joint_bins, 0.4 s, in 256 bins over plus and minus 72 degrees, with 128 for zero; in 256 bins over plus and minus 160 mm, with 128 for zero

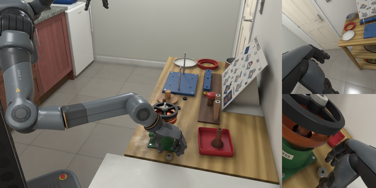R joints -16 43 15 100 39 -55 11, 457 -572 49, 2 0 -100, 95 -30 1, 39, tips 17 18 124, 26 73 125, 6 74 124, -15 74 121. L joints 25 64 1 129 60 -99 40, 525 303 375, 0 0 -100, -100 0 0, 96, tips 17 13 122, 29 -106 123, 6 -107 125, -18 -107 121. Torso joints 753. Camera 27 -1182 705, 40 77 -50, 88 -47 -1

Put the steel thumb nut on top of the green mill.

129 126 126 124 127 132 127 102 128 129 128 128 129 128 128 128 128 128 128 128 128 128 128 128 128 128 128 255 128 128 128 128 128 128 128 128 128 128 128 128 128
